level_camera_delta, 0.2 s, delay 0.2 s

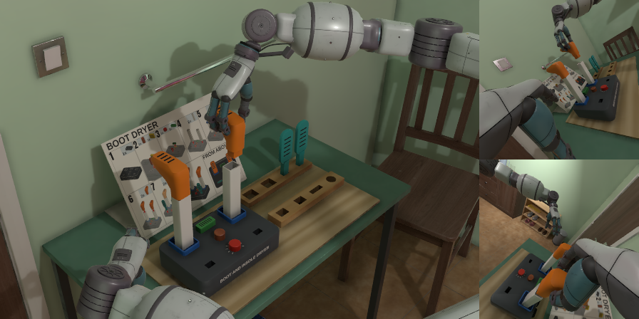R -19 812 1315, 0 100 0, -70 0 -71, 41, tips 21 25 153, 30 86 154, 6 87 154. L -221 971 944, 0 91 42, 0 42 -91, 119, tips 22 14 152, 30 -130 154, 6 -130 154. Base. Camera 1183, 0 58 82, 100 0 0

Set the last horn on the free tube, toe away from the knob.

R493521497500500501485t502525494i500483495m500491497 L500500501 B500500500
